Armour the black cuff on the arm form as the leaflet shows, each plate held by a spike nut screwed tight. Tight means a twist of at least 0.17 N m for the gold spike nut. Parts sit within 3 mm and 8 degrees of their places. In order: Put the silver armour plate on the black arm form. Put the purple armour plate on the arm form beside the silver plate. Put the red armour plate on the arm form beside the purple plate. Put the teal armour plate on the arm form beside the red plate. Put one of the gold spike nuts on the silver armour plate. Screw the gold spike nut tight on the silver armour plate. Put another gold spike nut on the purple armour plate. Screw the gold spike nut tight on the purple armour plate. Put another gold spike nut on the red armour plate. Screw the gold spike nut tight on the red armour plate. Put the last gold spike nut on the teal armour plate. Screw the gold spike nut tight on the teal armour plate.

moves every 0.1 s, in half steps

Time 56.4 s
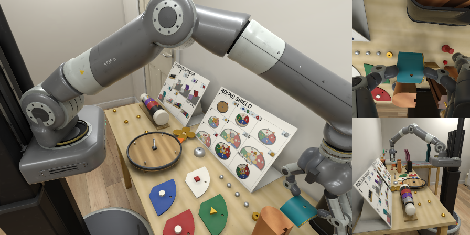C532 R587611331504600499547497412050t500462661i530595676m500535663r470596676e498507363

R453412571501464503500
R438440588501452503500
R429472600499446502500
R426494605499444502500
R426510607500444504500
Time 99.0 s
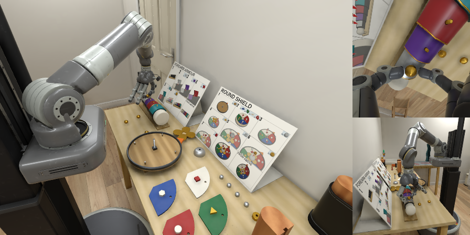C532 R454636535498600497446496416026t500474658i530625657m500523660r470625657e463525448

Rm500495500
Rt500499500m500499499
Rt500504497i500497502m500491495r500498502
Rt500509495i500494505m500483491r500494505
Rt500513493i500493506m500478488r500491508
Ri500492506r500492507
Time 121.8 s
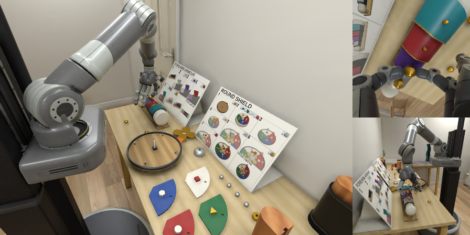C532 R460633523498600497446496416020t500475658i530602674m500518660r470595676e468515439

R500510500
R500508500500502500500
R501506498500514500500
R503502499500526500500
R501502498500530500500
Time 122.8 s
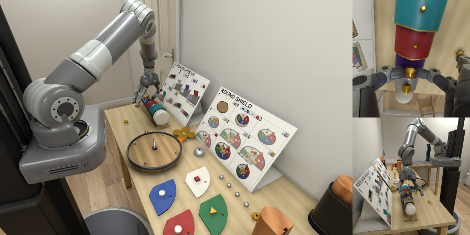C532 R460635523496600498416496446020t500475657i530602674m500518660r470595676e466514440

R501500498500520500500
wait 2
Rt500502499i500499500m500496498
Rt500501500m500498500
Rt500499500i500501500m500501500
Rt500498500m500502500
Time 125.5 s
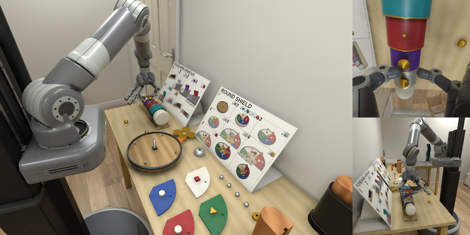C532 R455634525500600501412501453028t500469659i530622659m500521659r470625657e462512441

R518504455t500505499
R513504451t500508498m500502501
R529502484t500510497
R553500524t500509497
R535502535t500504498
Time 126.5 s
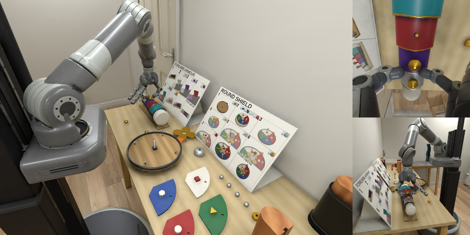C532 R459635528500600500411499454026t500475657i530622659m500524660r470624657e463515443

R466496463m500497499
R504500467m500501500
R516504455t500505498
R513504451t500508497m500502501
R531502485t500510496
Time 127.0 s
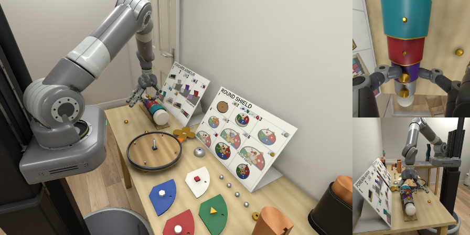C532 R459635518500600500411500454031t500469660i530622659m500523660r470624657e464509437

R553500524t500509496
R533502534t500504498
R495500531t500499501
R481498542m500496499
R482500545m500492497
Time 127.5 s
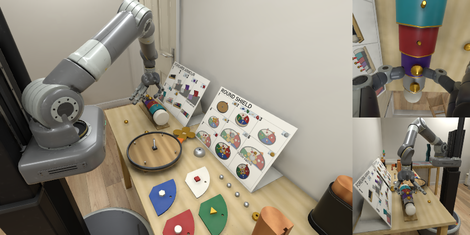C532 R462635525499600500411500454032t500476657i530622659m500531663r470624657e464515441

R466500511m500490496
R446498474t500499500m500491496
R466498463m500498499
R504500467m500501501
R516504455t500505498
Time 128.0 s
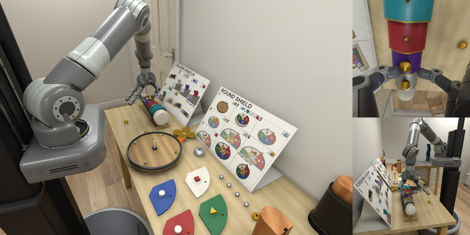C532 R457635523501600501411501454031t500468660i530622659m500522659r470624657e462511440

R509504447t500507497m500502501
R496502465t500509497
Rt500509497
Rt500510496
hold
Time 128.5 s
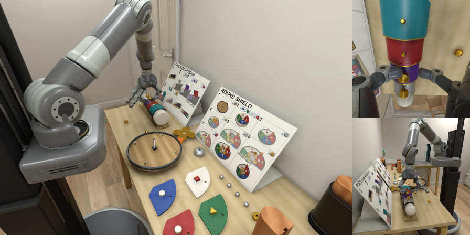C532 R459635517500600501411500454029t500471659i530622659m500523660r470624657e464508437

Rt500510496
R504500502t500510496
R536500518t500510496
R549500533
R520500533t500502499
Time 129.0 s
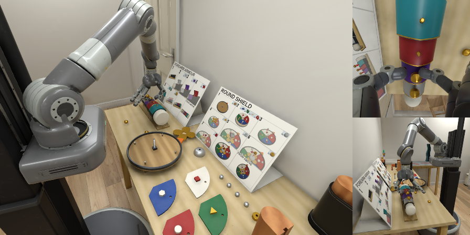C532 R465635522499600499411499454024t500480655i530622659m500527661r470624657e466512438

R488502532t500496502
R484498545t500494502m500495499
R482500536m500491498
R459500499m500490497
R449498468t500498501m500492497
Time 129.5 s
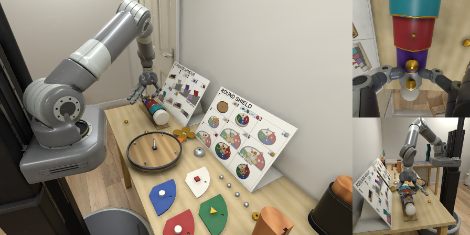C532 R457635526500600500411500454025t500475657i530622659m500523660r470624657e462515443

R479498464m500499500
R510502463m500502501
R515506452t500505498
R516506459t500508498
R538502498t500509497m500501500
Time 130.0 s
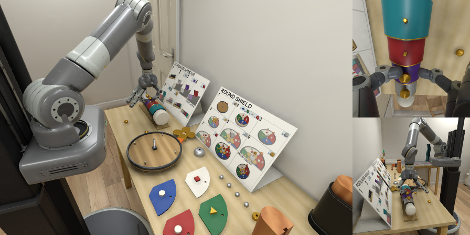C532 R460635518500600500411500454028t500472658i530622659m500523660r470624657e464509437

R550502529t500508498
R520502533t500502500
R488500532t500499500
R484498545m500495499
R482502536t500498500m500491497
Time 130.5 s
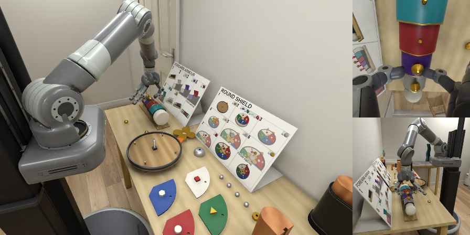C532 R462635528500600500411500454032t500475657i530622659m500530662r470624657e464515442

R459500499m500490496
R448498470m500492497
R478498466m500499500
R510502463m500502501
R516504450t500505498
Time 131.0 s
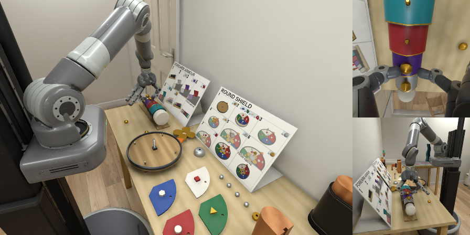C532 R457635523501600501411501454031t500468659i530622659m500522659r470624657e462511440

R517504457t500508498
R538502498t500509497
R550502531t500508498
R522502534t500502499
R488500532t500499500
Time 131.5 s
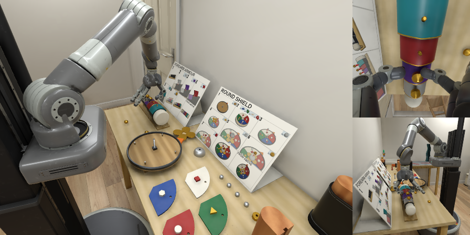C532 R464635523499600500411499454030t500476657i530623659m500530661r470624657e466513439

R482500545
R481502537t500498501m500491498
R459500499m500490497
R449498468m500492498
R478496466m500499500
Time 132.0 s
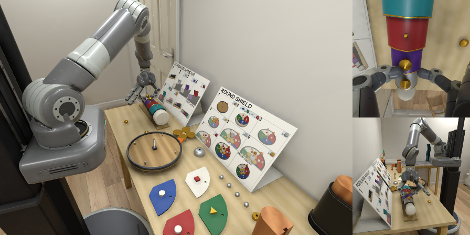C532 R455635525500600501411501454028t500470660i530623659m500521659r470624657e461513442

R510502463m500502501
R515504452
R504502451t500508497
R494500473t500509496
Rt500509496
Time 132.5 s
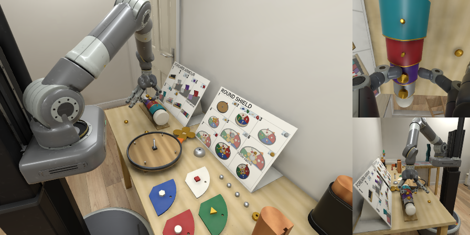C532 R459635517500600501411500454030t500470659i530623659m500523660r470624657e464508437

Rt500510496
Rt500510496
R504500502t500510496
R536500518
R548500530t500509496
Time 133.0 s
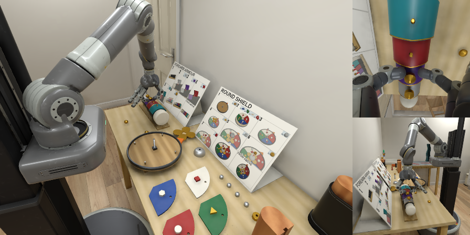C532 R464635520500600500411500454022t500478656i530623659m500523660r470624657e465510438

R520500533t500501500
R487502534t500496502
R484500545t500494503
R481500537t500495502m500491497
R459500499m500490496
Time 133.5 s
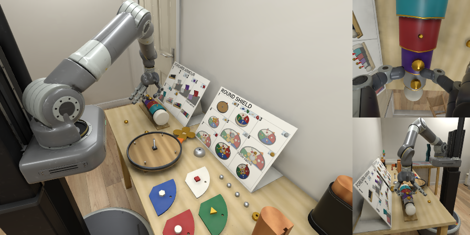C532 R461635528500600500411500454028t500475658i530623659m500527661r470624657e463516443

R449500468m500492497e492474490
R479498464m500499500e506476481
R510502463m500502501
R516504450t500506497
R520502456t500508497
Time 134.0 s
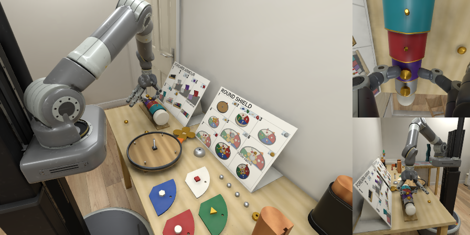C532 R459635519500600500411500454032t500468660i530623659m500523660r470624657e464510439

R538500493t500510496
R550502531t500508497
R522504534t500503499
R488500532t500499501
R484500545m500495499
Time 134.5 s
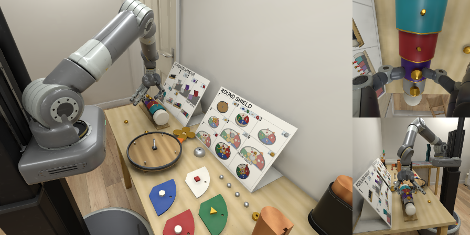C532 R462636525499600500411499454032t500476657i530623659m500531662r470624657e466514440

R481500537t500497501m500491498
R459500499m500490497
R449500468m500492498
R479498464m500499499
R510502463t500502499m500502500
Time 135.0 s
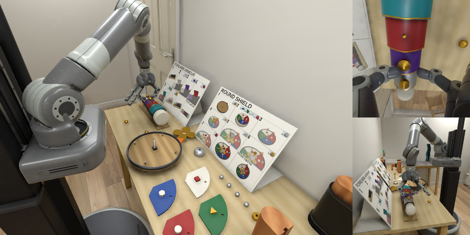C532 R455635525500600501411501454029t500469660i530623659m500521659r470624657e462512441

R516504450t500506498m500503501
R521502454t500509497
R540502494t500511497
R550502531t500508497
R522502534t500503499
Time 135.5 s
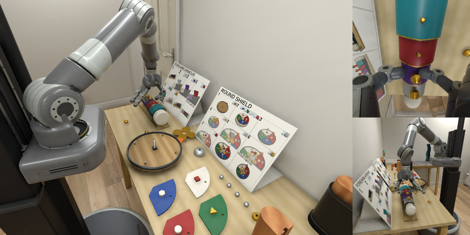C532 R465636522499600499411499454027t500477657i530623659m500527660r470624657e466513438

R485498524500496500500t500499500
R471500515498486504500t500497501m500495499
R477502503498476505500m500493498
R490498493498468504500m500494499
R495496496500464500500m500498500
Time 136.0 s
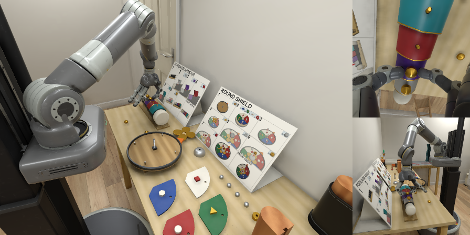C532 R460635523497600498423496436025t500474658i530623659m500522660r470624657e466515440

R497500501500464500500m500501500
R500502500500466500500
R503500499500466500500
R501498498500470500500
R500500500500484500500
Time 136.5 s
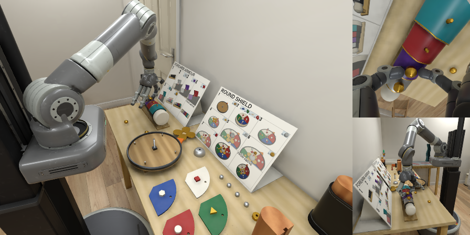C532 R460636523498600497446496416026t500474658i530623659m500524660r470624657e467516440

hold
hold
R498496499
R498494499
hold
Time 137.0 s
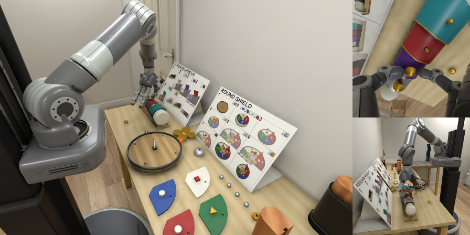C532 R460635523498600497446497416027t500474658i530623659m500524660r470624657e467516440

R501498498
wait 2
Rt500504500i500502498m500496500
Rt500505500m500495500
Rt500501500m500495500
Rt500499500m500499500
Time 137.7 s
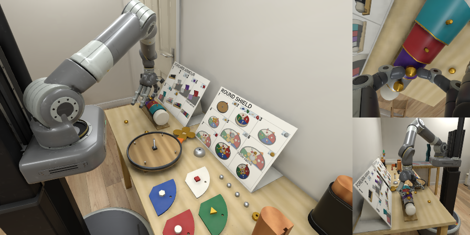C532 R460635523498600497446496416022t500475658i530622659m500520660r470624657e467516440

Rt500504497i500501499m500492496r500499501
Rt500510495i500497502m500485492r500495504
Rt500515493i500494505m500479488r500491507
Ri500492506r500492507
Rt500514493i500494504m500480489r500492506
Rt500514493i500496503m500479489r500492506
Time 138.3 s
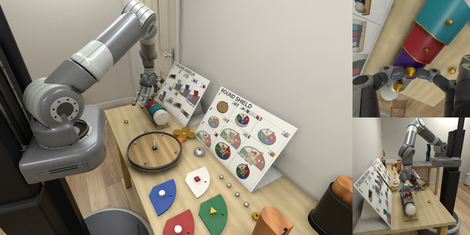C532 R460635523498600497446497416017t500477657i530612668m500518659r470616664e467516440

Ri500499500r500492505
R498500499500502500500i500501499r500492505
R498504499500508500500r500493504
R498506499500516500500i500495503r500492504
R500508500500528500500
